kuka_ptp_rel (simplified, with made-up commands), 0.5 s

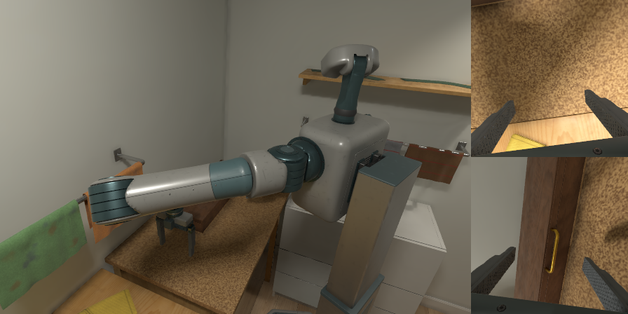R joints 36 45 -81 124 -13 -56 -17, 566 -104 120, 78 36 -51, -46 -21 -86, 118. L joints 90 72 -124 126 68 -63 -6, 411 401 119, 0 0 -100, -91 -42 0, 123. Torso joints 881. Base. Camera -311 785 910, 66 -61 -44, -67 -74 4

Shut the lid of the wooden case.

R: PTP_REL {A1 4.59, A2 1.41, A3 -0.34, A4 4.58, A5 10.48, A6 -5.60, A7 -3.70}
R: GRIP(128.0)
L: PTP_REL {A1 0.03, A2 0.01, A3 0.04, A4 -0.02, A5 0.08, A6 -0.04, A7 -0.05}
L: GRIP(127.9)
